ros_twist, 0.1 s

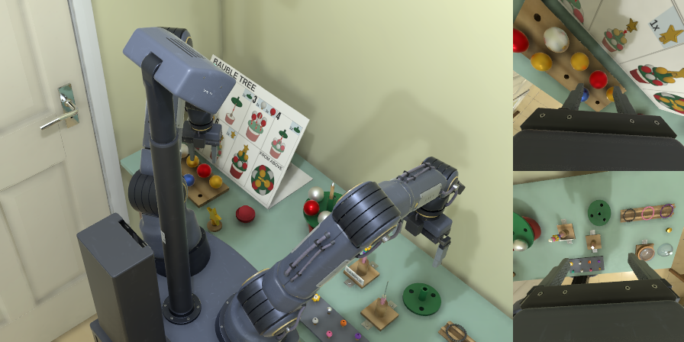R 444 -277 280, 0 0 -100, -2 -100 0, 110. L 360 433 92, 0 0 -100, 65 -76 1, 55. Base. Camera -499 -785 1497, 47 54 -70, 76 -65 2

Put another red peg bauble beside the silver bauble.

right_twist: {linear: {x: 0.000, y: 0.000, z: 0.000}, angular: {x: 0.00, y: 0.00, z: 0.00}}
right_gripper: {position: 0.110}
left_twist: {linear: {x: 0.003, y: 0.001, z: -0.108}, angular: {x: 0.00, y: 0.00, z: 0.00}}
left_gripper: {position: 0.055}
cmd_vel: {linear: {x: 0.000, y: 0.000}, angular: {z: 0.00}}
